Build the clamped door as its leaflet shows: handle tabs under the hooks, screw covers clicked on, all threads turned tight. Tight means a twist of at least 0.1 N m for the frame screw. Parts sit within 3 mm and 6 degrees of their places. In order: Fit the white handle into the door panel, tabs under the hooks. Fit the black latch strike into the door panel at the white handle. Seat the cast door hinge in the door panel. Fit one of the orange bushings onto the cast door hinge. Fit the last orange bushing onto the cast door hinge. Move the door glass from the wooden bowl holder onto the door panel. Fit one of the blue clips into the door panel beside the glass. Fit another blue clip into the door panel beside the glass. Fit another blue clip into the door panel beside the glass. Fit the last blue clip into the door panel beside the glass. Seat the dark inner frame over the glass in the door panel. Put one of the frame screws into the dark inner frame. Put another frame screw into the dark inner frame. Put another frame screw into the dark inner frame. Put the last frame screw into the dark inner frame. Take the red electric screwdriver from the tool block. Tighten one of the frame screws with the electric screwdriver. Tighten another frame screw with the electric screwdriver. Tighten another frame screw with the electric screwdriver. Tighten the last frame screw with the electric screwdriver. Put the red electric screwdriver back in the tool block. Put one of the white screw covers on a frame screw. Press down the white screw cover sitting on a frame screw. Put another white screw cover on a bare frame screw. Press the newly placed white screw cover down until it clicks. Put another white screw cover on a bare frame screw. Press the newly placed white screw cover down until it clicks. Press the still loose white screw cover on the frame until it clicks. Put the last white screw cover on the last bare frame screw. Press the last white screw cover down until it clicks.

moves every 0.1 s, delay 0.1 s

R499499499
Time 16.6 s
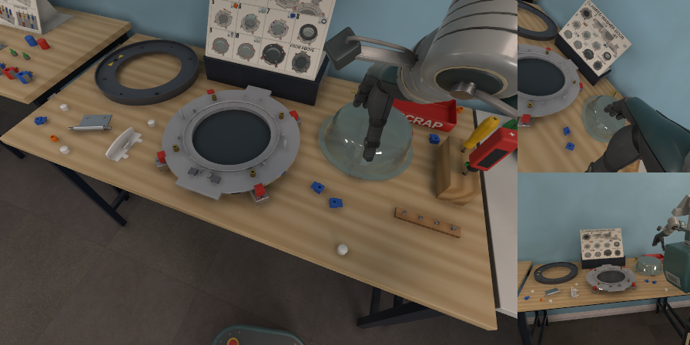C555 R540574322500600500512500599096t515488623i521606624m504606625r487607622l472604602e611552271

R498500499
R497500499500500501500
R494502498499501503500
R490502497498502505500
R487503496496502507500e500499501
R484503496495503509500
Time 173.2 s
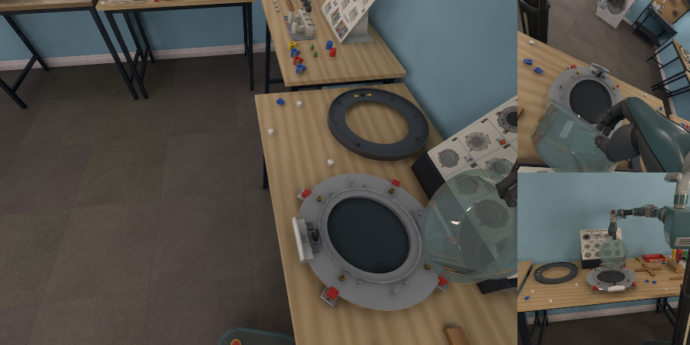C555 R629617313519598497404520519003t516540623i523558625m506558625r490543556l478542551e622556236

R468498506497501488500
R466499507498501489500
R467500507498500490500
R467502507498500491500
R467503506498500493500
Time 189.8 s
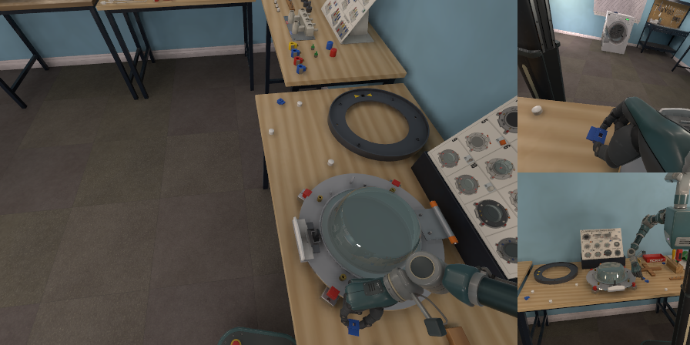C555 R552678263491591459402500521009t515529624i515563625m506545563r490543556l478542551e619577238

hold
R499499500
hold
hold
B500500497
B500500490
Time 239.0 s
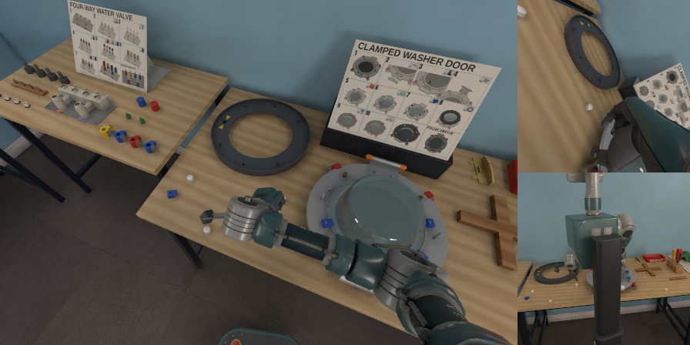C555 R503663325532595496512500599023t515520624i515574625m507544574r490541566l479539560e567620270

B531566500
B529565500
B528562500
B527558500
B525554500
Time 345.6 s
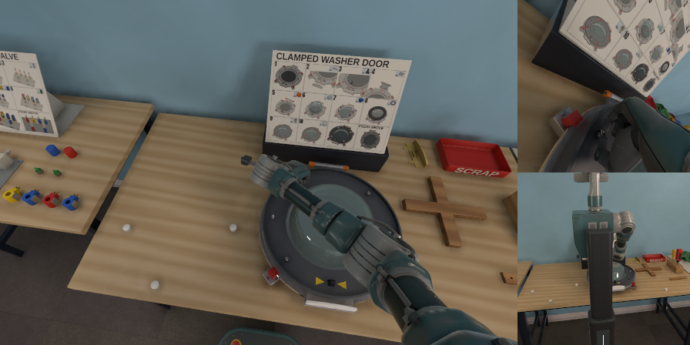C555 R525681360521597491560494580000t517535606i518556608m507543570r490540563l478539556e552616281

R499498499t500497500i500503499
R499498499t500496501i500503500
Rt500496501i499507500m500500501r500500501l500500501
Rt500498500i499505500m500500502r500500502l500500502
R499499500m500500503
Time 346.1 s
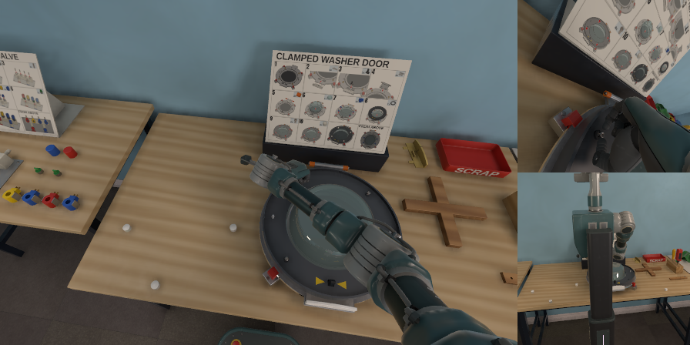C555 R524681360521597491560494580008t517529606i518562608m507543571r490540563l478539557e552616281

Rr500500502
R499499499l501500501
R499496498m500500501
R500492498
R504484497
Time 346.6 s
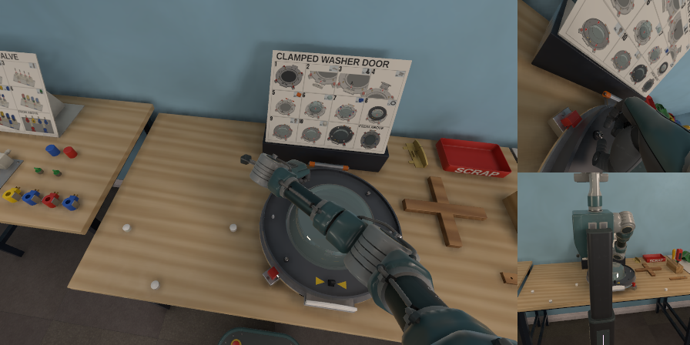C555 R524680360521597491560494580009t517529606i518564608m507543574r490540565l479539559e552616281

R510475495500501500500
R518466491e527494498
R525460487500502500500e534492496
R534461483500503499500
R539467480499504500500
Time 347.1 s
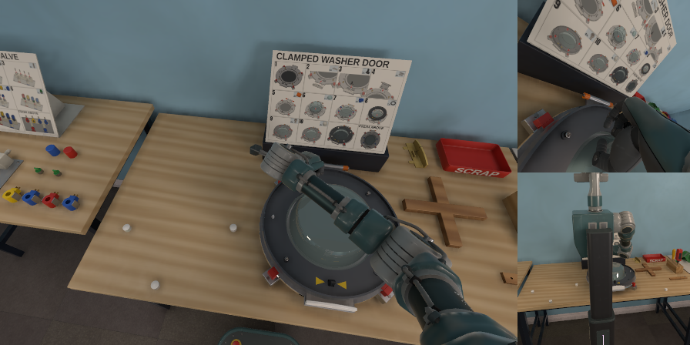C555 R534664357521597492562494578009t517529606i518564608m507543574r490540566l479539559e563614279

R540477480499503500500
R537487482499503500500
R528494486
R518498491500502499500
R508499496500501499500
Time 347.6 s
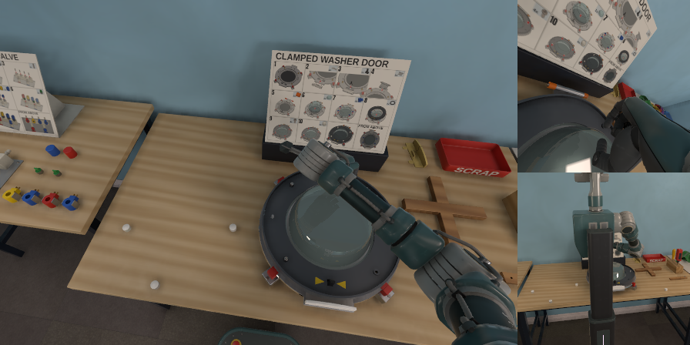C555 R552656348520597490566494575009t517529606i518564608m507543574r490540566l479539559e579612271

hold
hold
hold
B499496500
B498491500
B497484500
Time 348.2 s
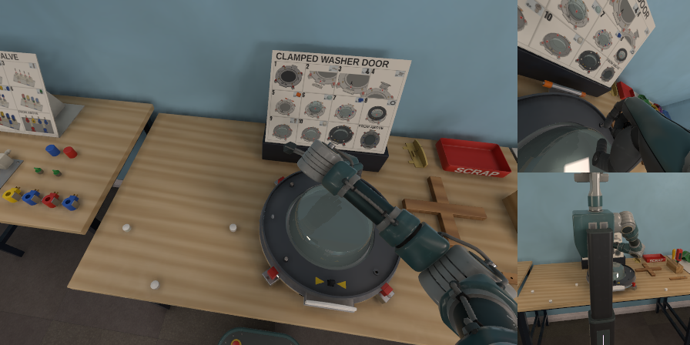C555 R554656348521597490566494575009t517529606i518564608m507543574r490540566l479539559e581612270

R501500498 B497477500
B496470500
B495465500
B493460500
B493456501
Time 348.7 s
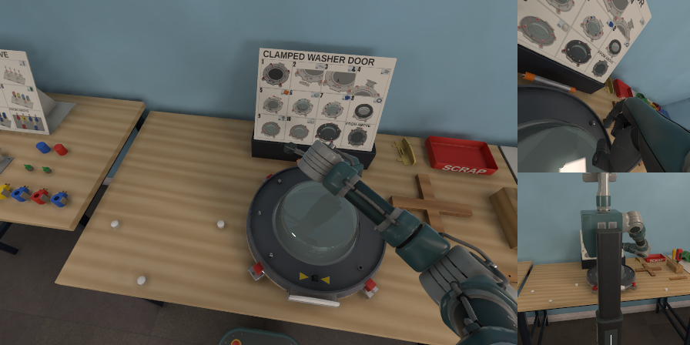C555 R554656348521597490566494575009t517529606i518564608m507543574r490540566l479539559e582612269

B492452501
B492449501
B492447500
B492445500
B491445500
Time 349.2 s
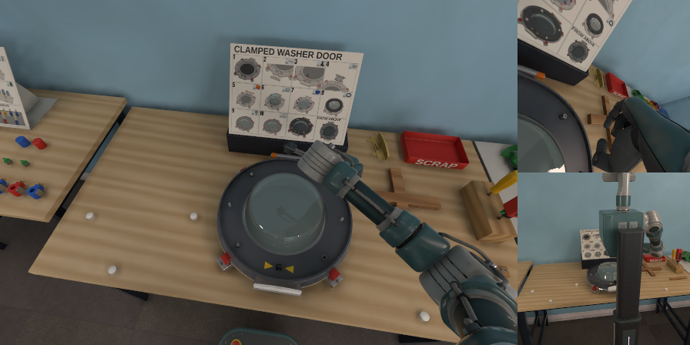C555 R554656348521597490566494575009t517529606i518564608m507543574r490540566l479539559e581612270

B491445501
B492447501
B492449500
B492452500
B493456500
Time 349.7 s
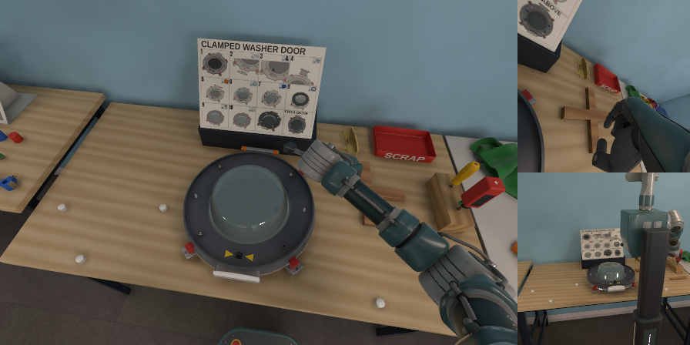C555 R553656348521597490566494575009t517529606i518564608m507543574r490540566l479539559e581612270

B494460501
B495465500
B495471500
B496477500
B497484501
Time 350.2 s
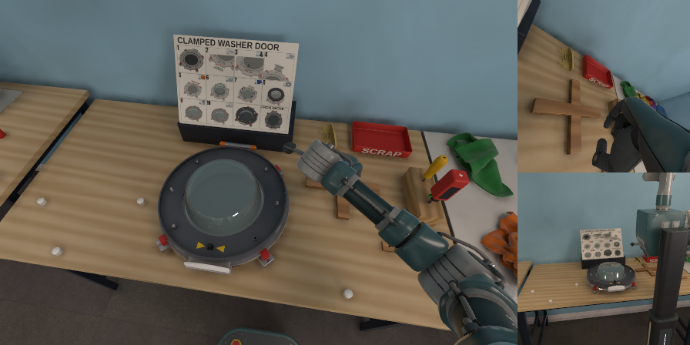C555 R553656348521597490566494575009t517529606i518564608m507543574r490540566l479539559e580612270

B499490500
hold
hold
hold
hold
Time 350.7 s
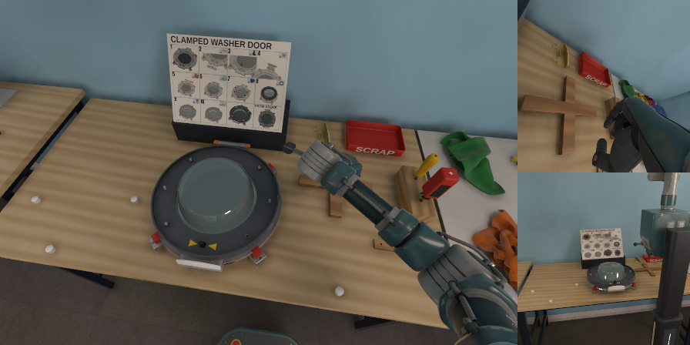C555 R553656348521597490566494575009t517529606i518564608m507543574r490540566l479539559e580612270

hold
hold
hold
hold
R504502496
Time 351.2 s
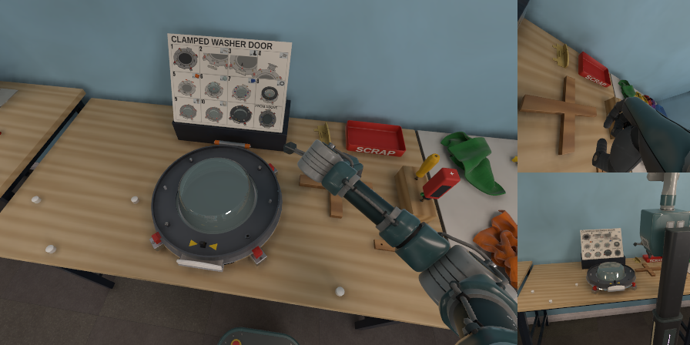C555 R554656348521597490566494575009t517529606i518564608m507543574r490540566l479539559e581612270

R512505493500501500500
R525511487500502500500
R535516482500503500500
R545521477500504500500
R550524474500504500500e529492468
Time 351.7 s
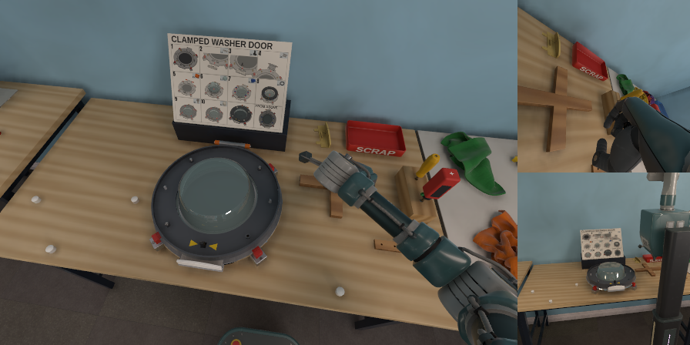C555 R565661342520597489569494573009t517529606i518564608m507543574r490540566l479539559e587612263

R553525473500504500500e529489468
R553525474501504500500e525488469
R553524474501504499500
R553524473500504499500
R553525473500504500500
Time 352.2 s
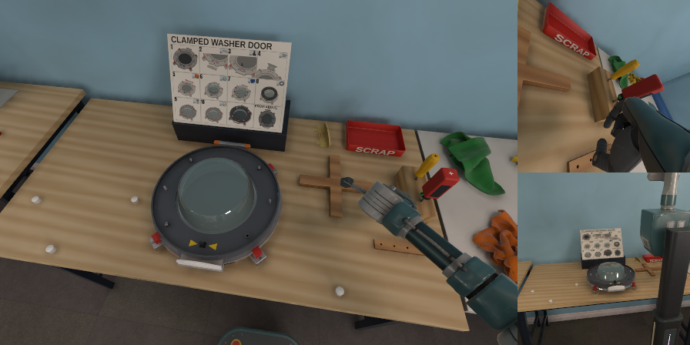C555 R593675329520597487574494567009t517529606i518564608m507543574r490540566l479539559e600607247

R553524474500504500500
R548521476500504500500
R540518480501504500500e509491489
R528513485
R517508490500501499500
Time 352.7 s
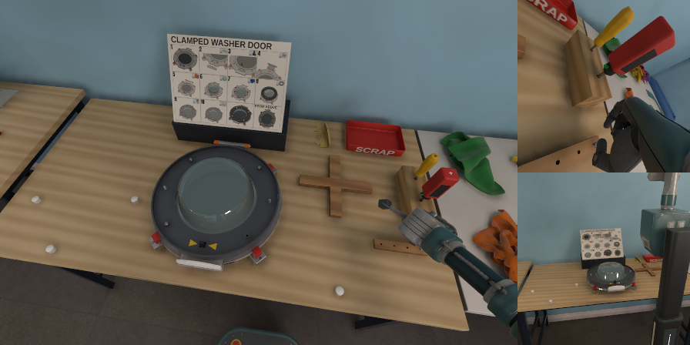C555 R618687318518597486578494562009t517529606i518564608m507543574r490540566l479539559e606602237

R508503495
hold
hold
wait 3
R498498500
hold
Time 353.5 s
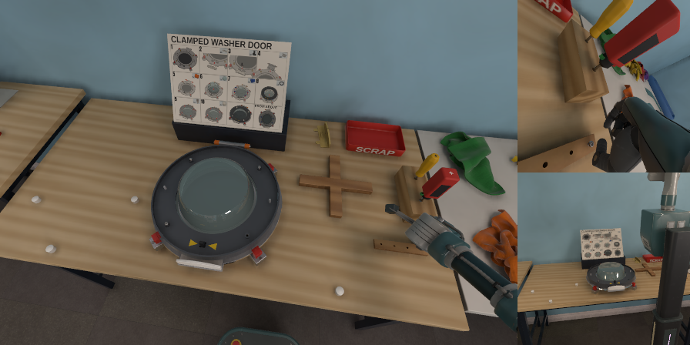C555 R621689316519597486579494562009t517529606i518564608m507543574r490540566l479539559e607601236

hold
hold
R501506495
R502512492
R503518490
R503520491501501500500
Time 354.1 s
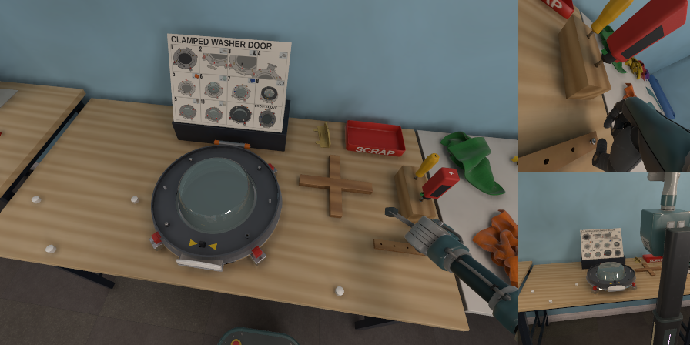C555 R622692314519597486579494562009t517529606i518564608m507543574r490540566l479539559e607602235

R501518493
R499512497500500500500
R499506499
hold
hold
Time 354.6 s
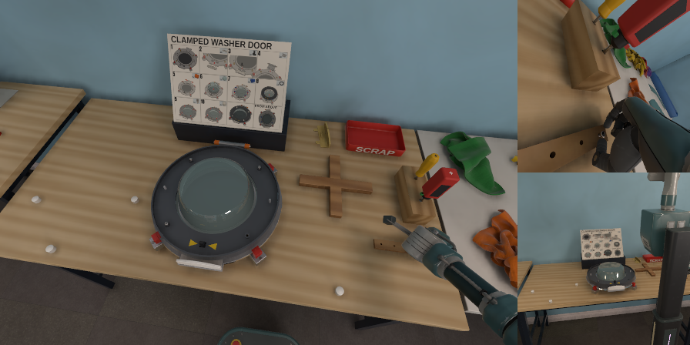C555 R623699312518597486579494561009t517529606i518564608m507543574r490540566l479539559e604605235

hold
R499500500
R499502500
R499503500
R500504499
R499499499t501500501
hold
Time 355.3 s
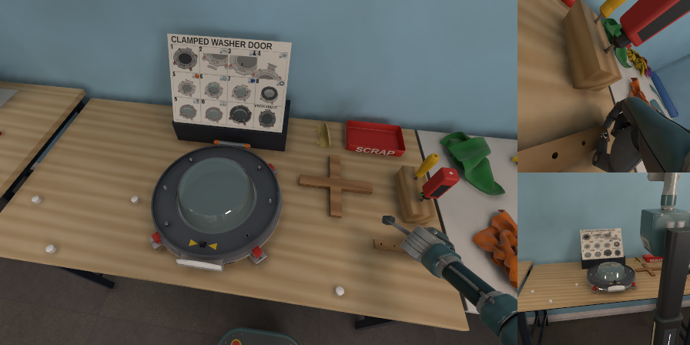C555 R623700313518597486579494561008t517530605i518564608m507543574r490540566l479539559e604606236

hold
hold
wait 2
Rt500504500i501496500
Rt500505500i501495500
Ri501495500
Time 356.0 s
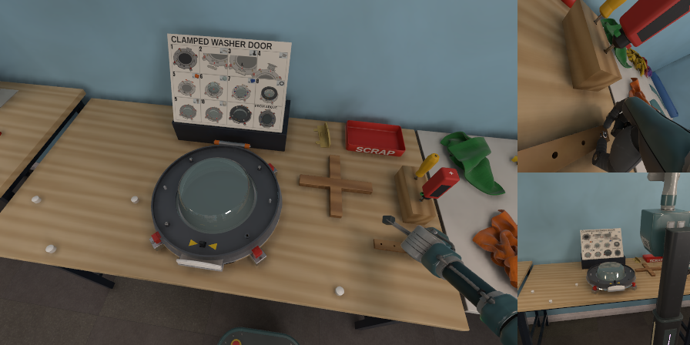C555 R623700313518597486579494561006t518531606i518563608m507543574r490540566l479539559e604606236

Ri500495500
Ri500495500
Rt500501500i500495500
Rt500499499i500499499
R499499499m500501498r500500499l500500499
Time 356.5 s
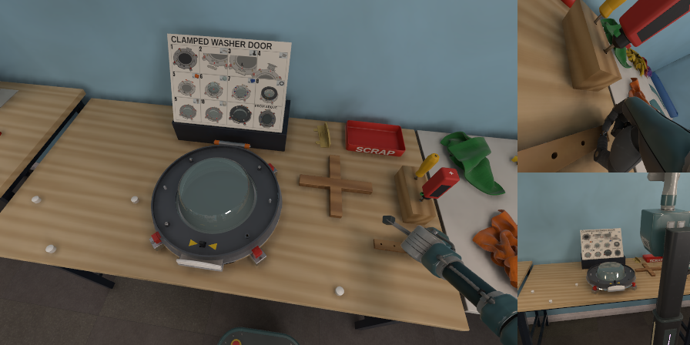C555 R623700313518597486579494561001t517534607i518557608m507543574r490540566l479539559e604606236

Rm500500498r500500498l500500498
Rt500502500i500498500m500500497
Rr500500498
R499500499
Rl501500499
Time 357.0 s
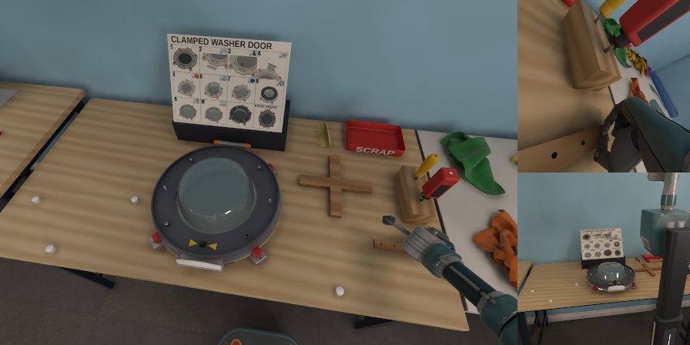C555 R623700312518597486579494561001t517534606i518556608m507543571r490540563l478539557e604606235

hold
Rr500501499
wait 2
R499498499
R499496499
R500495500
R499495500
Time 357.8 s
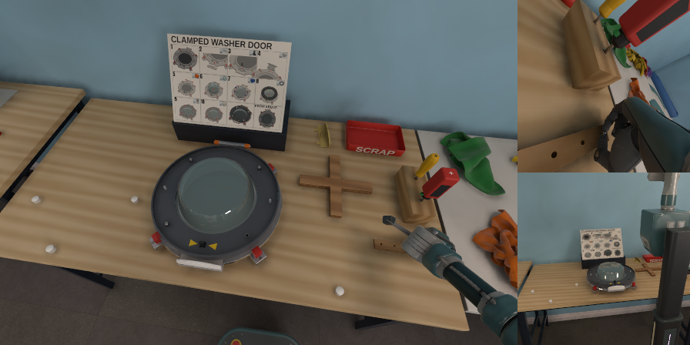C555 R623699312518597486579494561001t517534606i518557608m507543571r490541562l479539556e604606235

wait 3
R499499499
hold
R499498499
R499496499
R499492499
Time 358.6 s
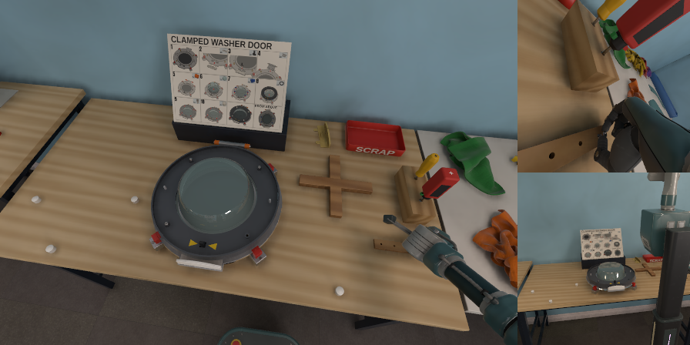C555 R623698313518597486579494561001t517534606i518557608m507543571r490541562l479539556e604605235

R498489499
R495484499500499501500
R489480499
R476478500500497500500
R463478500500496500500
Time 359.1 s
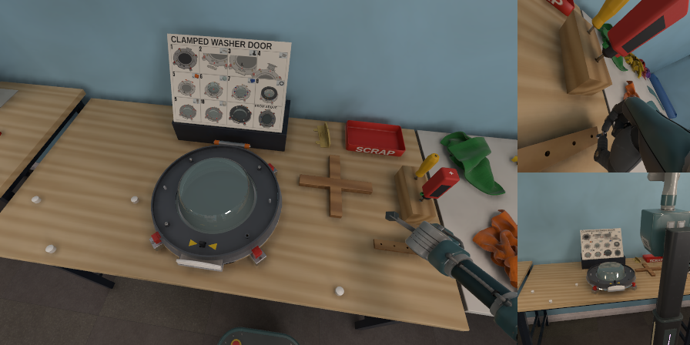C555 R621692312518597486578495562001t517534606i518557608m507543571r490541562l479539556e607602233

R449480501500494500500
R440481502500493500500e496506504
R435483502499493500500e492510508
R434483502499493500500e488514510
R434483501500493500500e484517510
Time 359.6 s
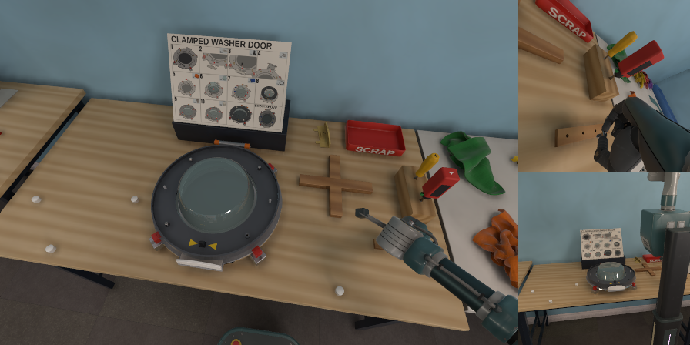C555 R595681313519597488572494570001t517534606i518557608m507543571r490541562l479539556e606603234

R434483501500493500500e482519513
R434484502500493500500
R434486502499492500500
R434489501499492500500
R433493502500493500500e467522521
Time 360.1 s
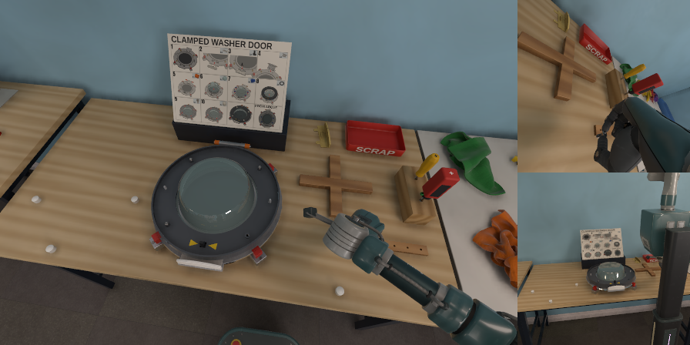C555 R561672314521597491562494578001t517534606i518557608m507543571r490541562l479539556e595614241

R432497501500493500500e463521523
R432499502500492500500e460519522
R433500502500492500500e457518520
R433501502500492500500e455515520
R433504501500493500500e453512519
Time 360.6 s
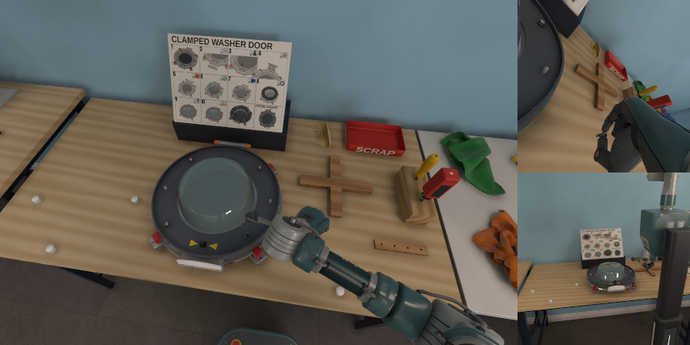C555 R527670315522597494550494586001t517534606i518557608m507543571r490541562l479539556e575625252

R434506501500493500500e452509517
R440509501500493501500e456507513
R450510501500494501500e462504509
R465508501500496500500e473502506
R478506500500497500500
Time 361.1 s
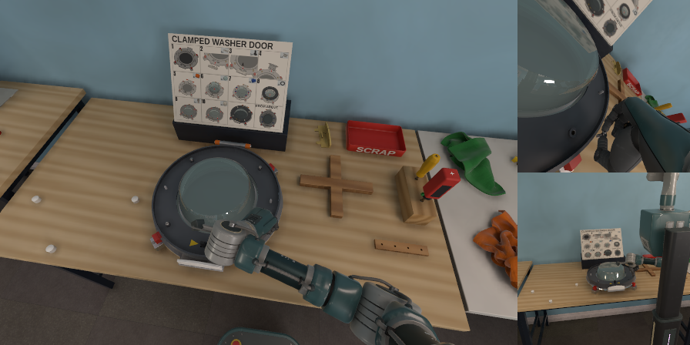C555 R496674316523597496539495592001t517534606i518557608m507543571r490541562l479539556e552630260

R489503499
R496501499
hold
hold
hold
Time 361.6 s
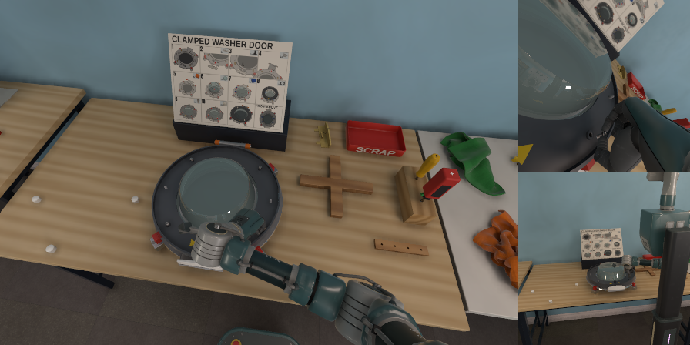C555 R490675316523597497537495593001t517534606i518557608m507543571r490541562l479539556e547630261

hold
R500500499
hold
R500500499
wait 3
R497501499
R496502500
R493504501
R493505501
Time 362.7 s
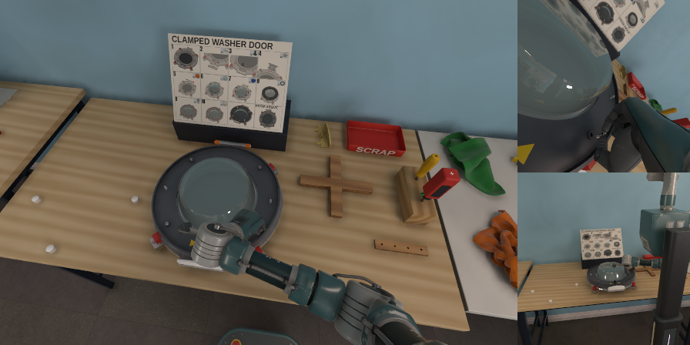C555 R489676316523597496537495593001t517534606i518557608m507543571r490541562l479539556e546630261

R495505501
R500504501
R502504500
R504504500
R503505500
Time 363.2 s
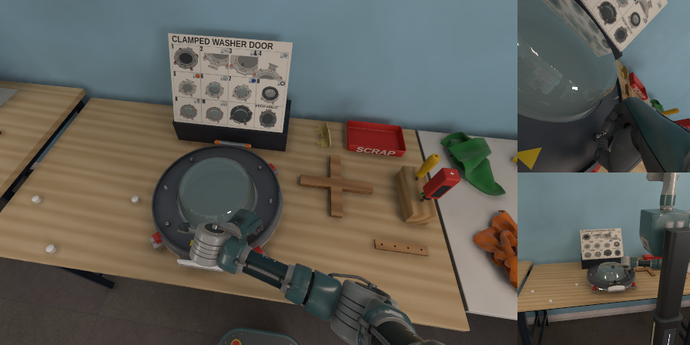C555 R488678317523597496537495593001t517534606i518557608m507543571r490541562l479539556e545630261

R501505499
R499504498
R498503498501500500500
hold
R498501499
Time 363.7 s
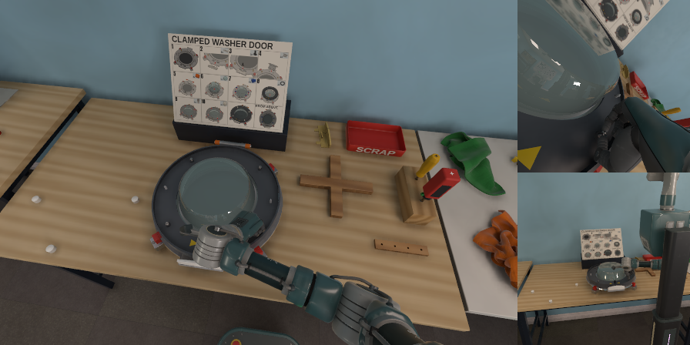C555 R489681317523597497537494593001t517534606i518557608m507543571r490541562l479539556e545631260

hold
hold
R500499499
R500498499t500501500i500499500
Rt500499500i500501500
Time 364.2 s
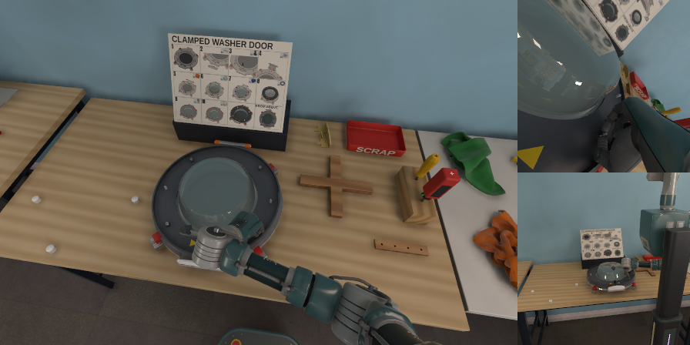C555 R489681317522597497537494593001t517534606i518556608m507543571r490541562l479539556e545631260

R499499500t500498500i500502500
R499498499t500497501i500503500
R499498499t500497500i500503500
Rt500495500i499507500m500500501r500500501l500500501
Rt500498499m500500502r500500502l500500502
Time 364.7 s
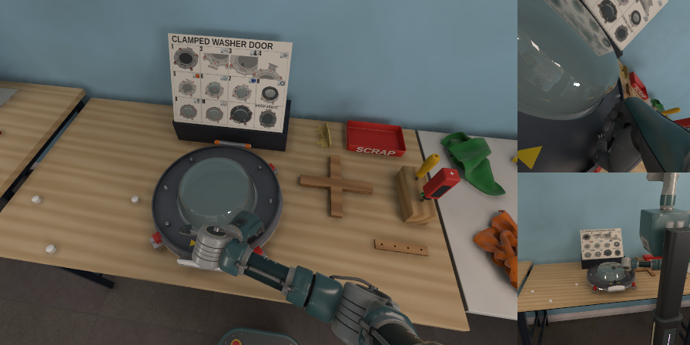C555 R489680317522597497537494593005t517531607i518559608m507543571r490541562l479539556e545631260

Rm500500503
Rt500501500i500501499r500500502l500500502
R499499499
R499496499r500500502
R499492499r500499501
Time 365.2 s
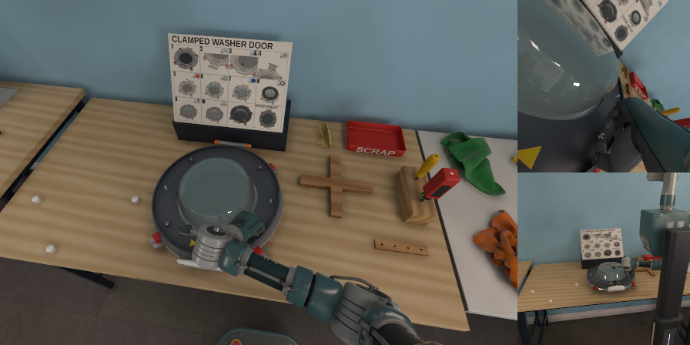C555 R489680317523597497537494593009t517529606i518564608m507543574r490541565l478539559e545631260

R499485499
R499478499e502497507
R499477500e502496508
R499480500e501497507
R499488499
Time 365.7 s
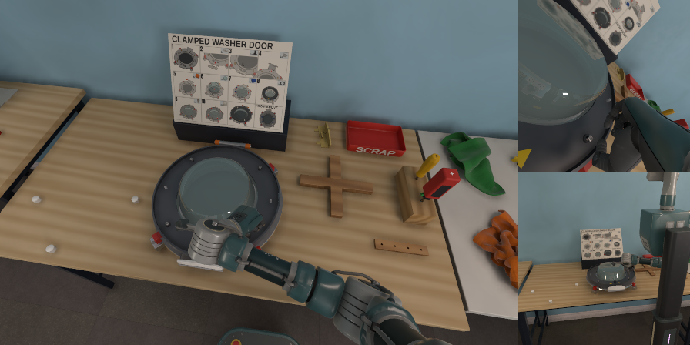C555 R489671317522597497537494593009t517529606i518564607m507543574r490540566l478539559e546630262

hold
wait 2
Rt500499501i499501502m499500501
R499500499t501493509i499509511m499501512r500499505l501499501
Rt501479517i498524517m498513534r499501524l501497515
Rt500467516i502534514m498544548r497526550l499509538
